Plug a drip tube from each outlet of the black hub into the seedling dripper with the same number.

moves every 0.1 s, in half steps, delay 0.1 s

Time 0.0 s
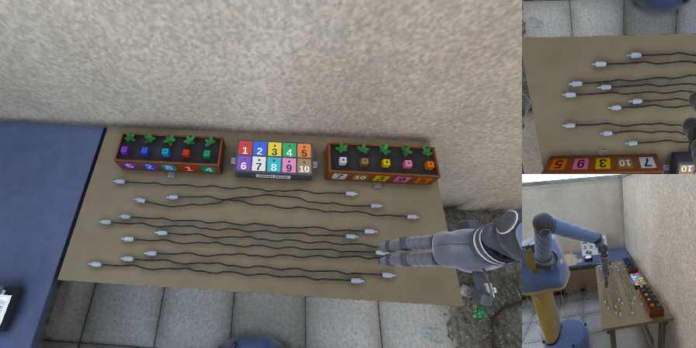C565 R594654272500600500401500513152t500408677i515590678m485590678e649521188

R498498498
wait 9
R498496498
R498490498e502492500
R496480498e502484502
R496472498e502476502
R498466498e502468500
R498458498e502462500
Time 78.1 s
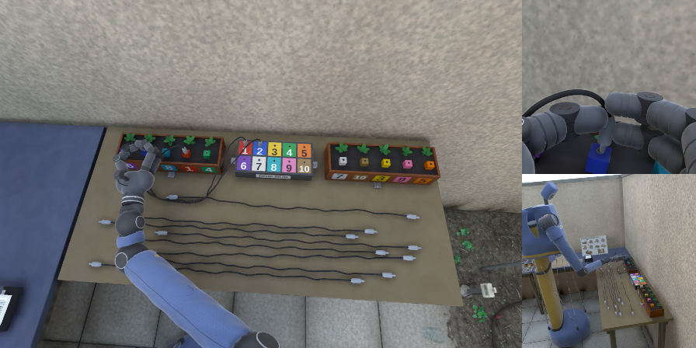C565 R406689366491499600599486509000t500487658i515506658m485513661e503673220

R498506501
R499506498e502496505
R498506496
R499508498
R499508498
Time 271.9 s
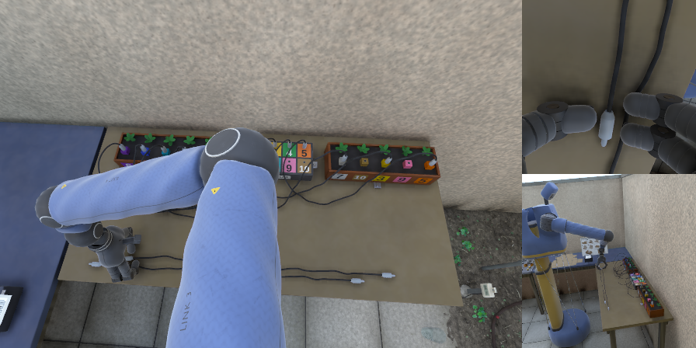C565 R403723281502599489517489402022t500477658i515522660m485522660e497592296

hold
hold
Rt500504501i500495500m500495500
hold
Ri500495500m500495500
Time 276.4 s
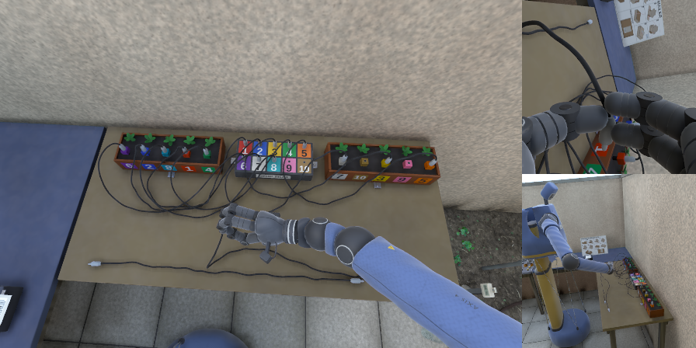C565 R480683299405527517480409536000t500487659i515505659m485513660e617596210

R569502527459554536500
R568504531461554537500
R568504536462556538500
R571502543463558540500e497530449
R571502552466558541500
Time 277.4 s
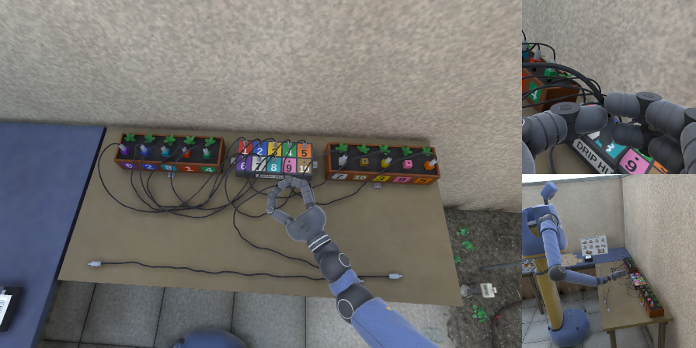C565 R519683332453504588584472546000t500487659i515505659m485513660e614615183

R530518618491544528500e428588540
R526530609495530518500e433574547
R521540583497518508500e444556542
R510552548e456542528
R504550520e466530517
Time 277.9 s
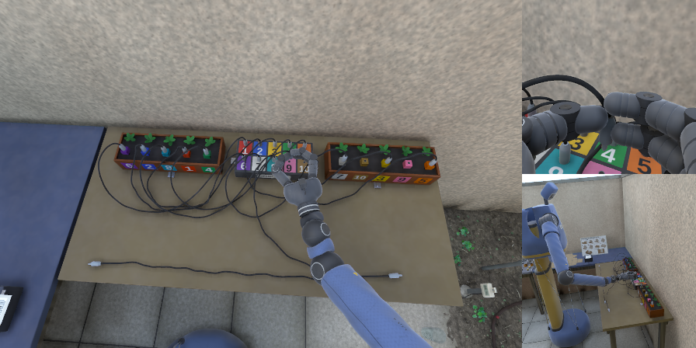C565 R527690360478503598597491522000t500487659i515505658m485513660e598634193

R498544505e475524509
R498528501
hold
hold
hold
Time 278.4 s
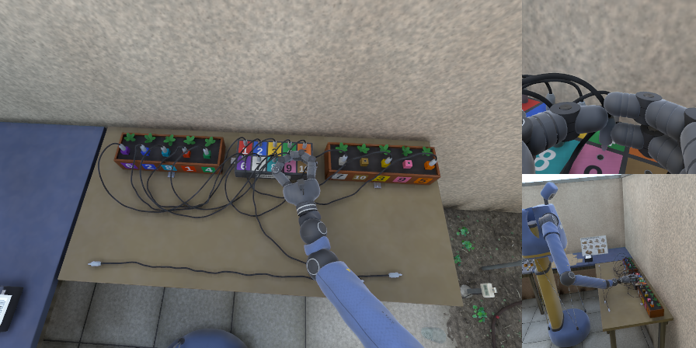C565 R528698362479504598597491521000t500487659i515505658m485513660e593639196

hold
hold
R497496499
hold
hold
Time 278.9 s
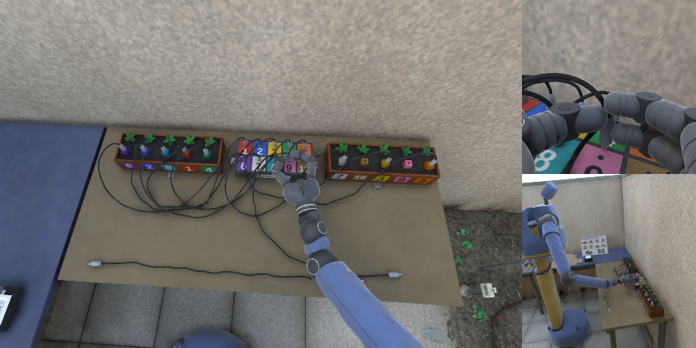C565 R528698362479504598597491521000t500487659i515505658m485513660e593639196

hold
hold
hold
hold
hold
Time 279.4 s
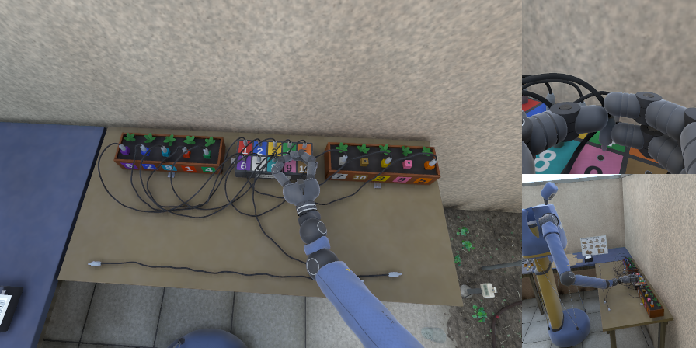C565 R528698362479504598597491521000t500487659i515505658m485513660e593639196

hold
hold
hold
hold
R497508499497500499500
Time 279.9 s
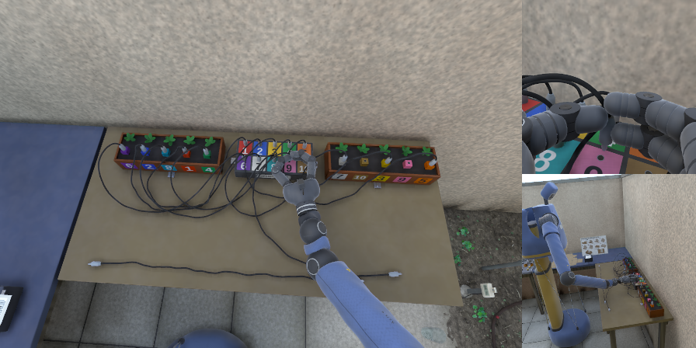C565 R528698362479504598597491521000t500487659i515505658m485513660e593639196

R496516502493500499500
R495514504
R495508504
R495506504
R497504503
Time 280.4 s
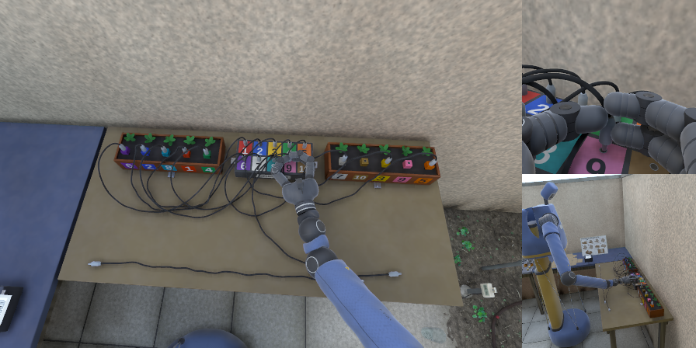C565 R527702363479507598597491521000t500487659i515505658m485513660e592640197

R498504501
R497504499
R498506496
R498508496
hold
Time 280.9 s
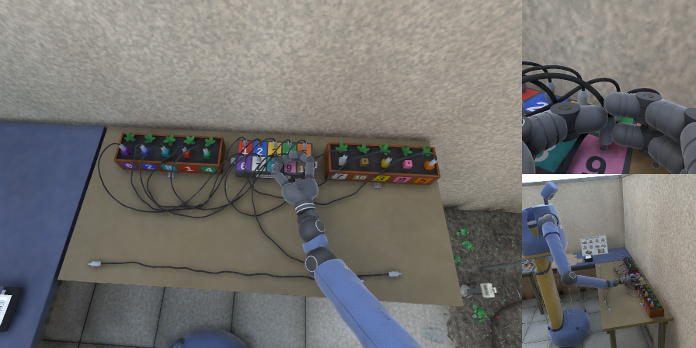C565 R527703363479507598597491521000t500487659i515505658m485513660e591641197

hold
R498514496
R498522496
R498528496
R498530495
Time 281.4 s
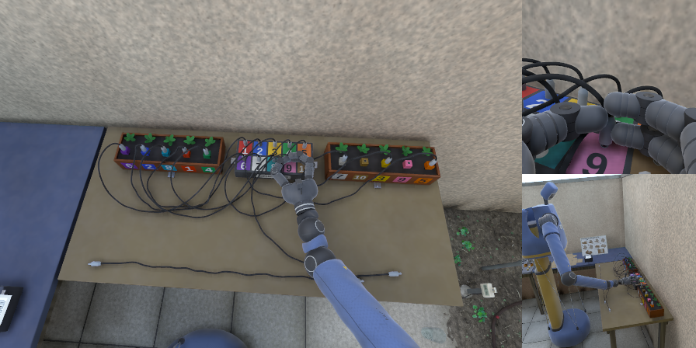C565 R527704364479507598597491521000t500487659i515505659m485513660e590642197

R498530495
Re493506503
hold
hold
hold
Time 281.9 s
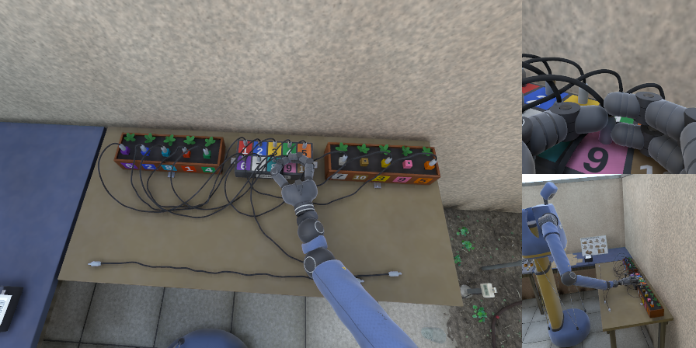C565 R527705363479507598597491521000t500487659i515505658m485513660e589642198

hold
hold
Rt500515490i500492495m500485493
R499514498t500512492i500495496m500487494
R499508498t500503496i500504499m500496497
R497504499t500493499i500514501m500506499
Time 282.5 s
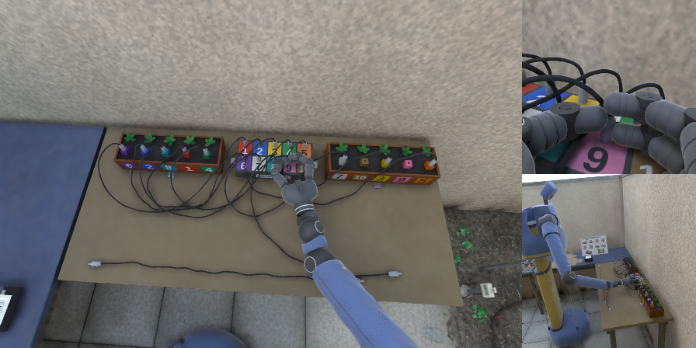C565 R527705363479507598597491521000t500487659i515505658m485513660e590642198

R497502497t500490500i500516502m500509500
R498496496t500489501i500514502m500509501
R499490498t500492501i500506501m500507501
R498492496t500495501
R498492495
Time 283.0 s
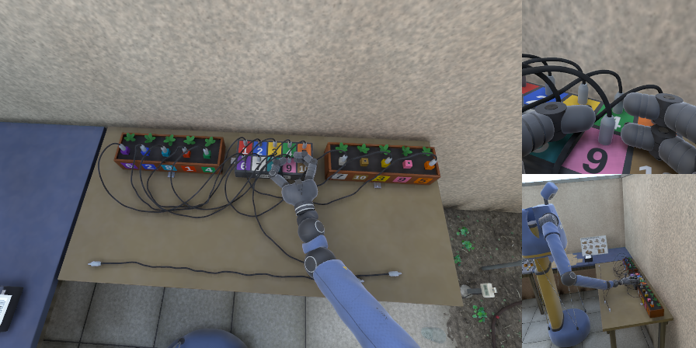C565 R527705363479507598597491521024t500475658i515522660m485523660e590642197

R502490479
R506484460t500501500m500499500
R510468439t500503500m500498500e542468462
R513450426499498498500e556452453
R516436423492494492500e572430444
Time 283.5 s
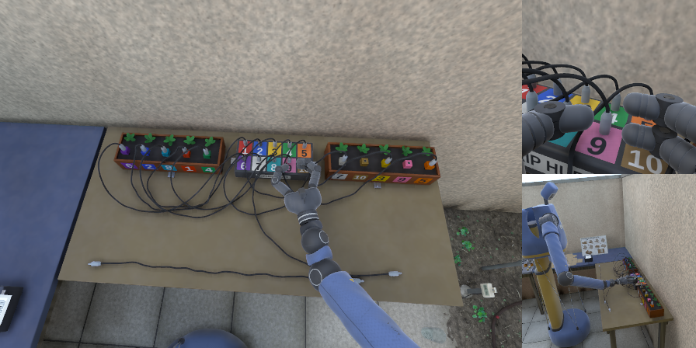C565 R529700353479508598597491521024t500475659i515522660m485523660e596638192

R516428423488488488500m500499500e584404452
R515424426486482482500e589378465
R515424430484480479500e585366474
R524430430481478478500e577362466
R538440427479476477500e566364451
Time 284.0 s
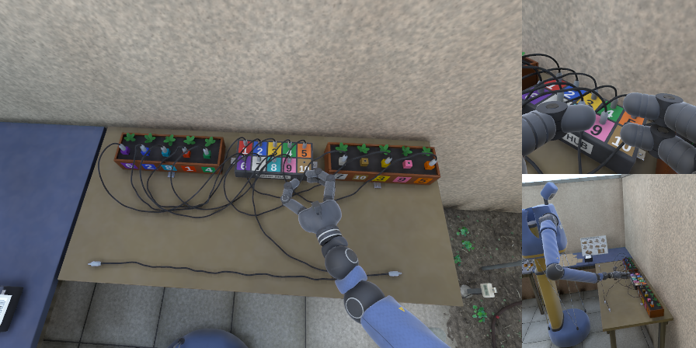C565 R534681333470524592592480535023t500476659i515522660m485522660e618610180

R549454428477474473500e558358457
R557470431477474473500
R563480435477474473500
R570486434474474470500
R576490434471472469500
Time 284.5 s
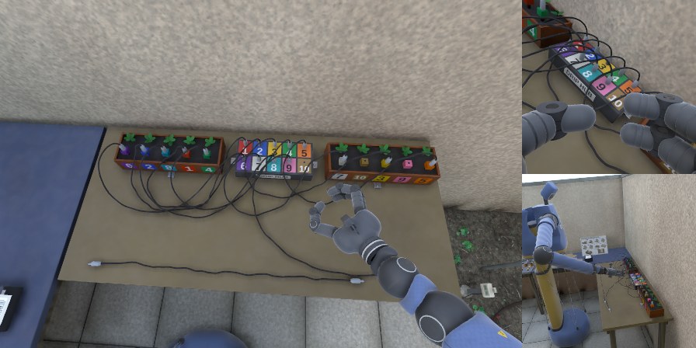C565 R548673313461551577575469559023t500477659i515522660m485522660e632572171

R577492436471472469500
R573496437474472470500
R570500441474472470500
R570502441471474469500
R570504441472474471500
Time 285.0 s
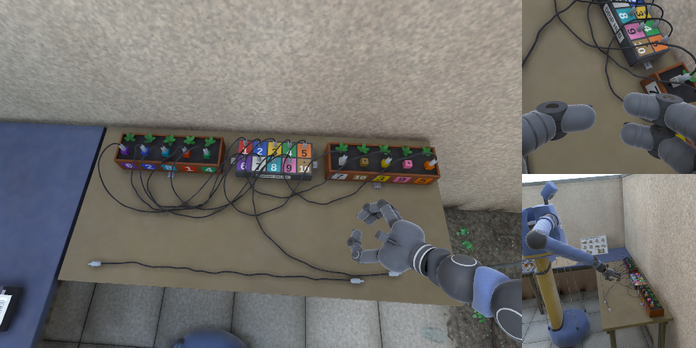C565 R568674296463578551548468582023t500477659i515522660m485522660e635545169

R574508439474474470500
R576514438473474468500
R579524437470472467500
R583544435469472465500
R576568440469472465500
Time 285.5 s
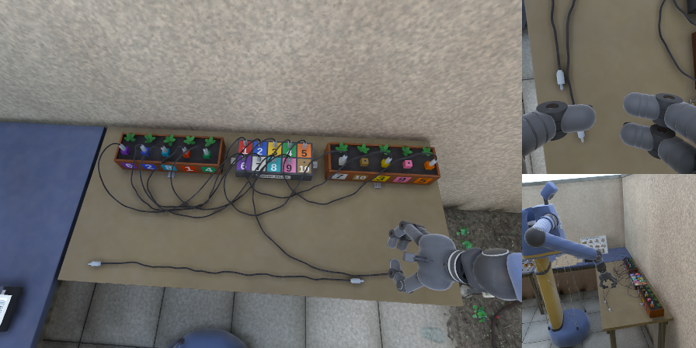C565 R590679278479595523518481597023t500477659i515522660m485522660e635541169

R558592459474476470500
R537606479478480475500
R520600491482486479500
R509576496490492487500
R502540499494496492500
